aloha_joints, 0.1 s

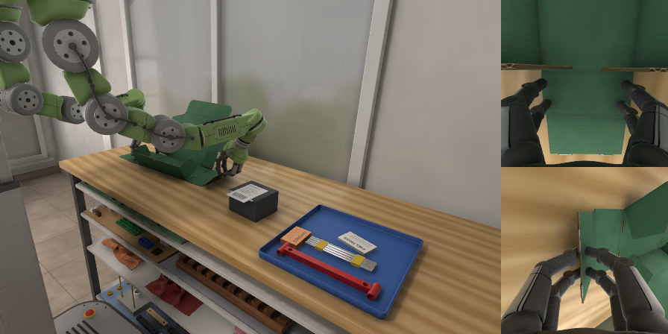R joints 22 18 34 45 81 -137 -55, 557 -266 46, 0 50 -87, -1 87 50, 0, tips 19 -7 146, 18 7 146, -18 7 146, -18 -7 146. L joints 6 4 54 39 55 -121 37, 556 191 22, 0 -23 -97, -100 0 0, 110, tips 19 63 146, 18 -64 146, -18 -63 147, -18 62 147. Torso joints 730. Base. Camera -317 -994 508, 77 53 -36, 58 -82 3
[0.111, 0.061, 0.937, 0.686, 0.959, -2.109, 0.641, 0.88, 0.019, 0.063, 0.146, 0.018, -0.064, 0.146, -0.018, -0.063, 0.147, -0.018, 0.062, 0.147, 0.384, 0.321, 0.592, 0.783, 1.406, -2.390, -0.953, 0.00, 0.019, -0.007, 0.146, 0.018, 0.007, 0.146, -0.018, 0.007, 0.146, -0.018, -0.007, 0.146, 0.730, 0.000, 0.000, 0.000]

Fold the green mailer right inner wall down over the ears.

[0.116, 0.056, 0.921, 0.694, 0.956, -2.083, 0.618, 0.88, 0.019, 0.063, 0.146, 0.018, -0.063, 0.146, -0.018, -0.056, 0.148, -0.018, 0.045, 0.149, 0.349, 0.272, 0.664, 0.813, 1.401, -2.427, -0.881, 0.00, 0.019, 0.006, 0.140, 0.018, -0.011, 0.137, -0.018, -0.012, 0.136, -0.018, 0.011, 0.137, 0.729, 0.000, 0.000, 0.000]
